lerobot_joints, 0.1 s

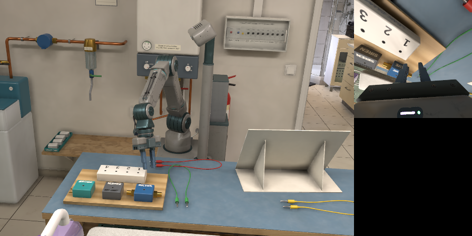R joints -65 20 13 97 13 46 118, 152 557 951, -16 36 -92, -77 -63 -11, 28. Torso joints 386. Base. Camera -18 1931 1705, 4 -93 -36, -100 -6 4
{"j1.pos": -64.9, "j2.pos": 20.1, "j3.pos": 12.8, "j4.pos": 97.1, "j5.pos": 13.4, "j6.pos": 45.6, "j7.pos": 117.6, "grip.pos": 26, "t1.pos": 386.0, "forward.pos": 0.0, "left.pos": 0.0, "turn_left.pos": 0.0}

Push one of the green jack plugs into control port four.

{"j1.pos": -71.6, "j2.pos": 18.7, "j3.pos": 10.9, "j4.pos": 100.9, "j5.pos": 15.9, "j6.pos": 33.0, "j7.pos": 134.7, "grip.pos": 26, "t1.pos": 386.0, "forward.pos": 0.0, "left.pos": 0.0, "turn_left.pos": 0.0}
